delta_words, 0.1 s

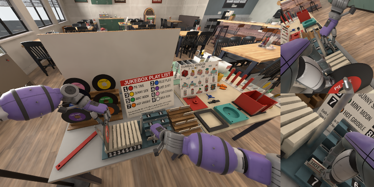R 86 584 248, 1 100 6, -38 -5 92, 0, tips 15 41 124, 21 55 125, 4 53 125, -13 51 122. L -194 458 265, 14 95 -27, -98 10 -15, 0, tips 16 -40 124, 22 -52 125, 4 -51 125, -13 -50 122. Base. Head 6 42. Camera 641, 0 67 74, 100 0 0

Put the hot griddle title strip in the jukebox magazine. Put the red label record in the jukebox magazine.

R right 1 down 1 away 1 tipleft 2t498514494i499491497m500497498r501498499 L down 5 tipaway 0t501487495i499509496m499503499r501501499 B500500500 E500500
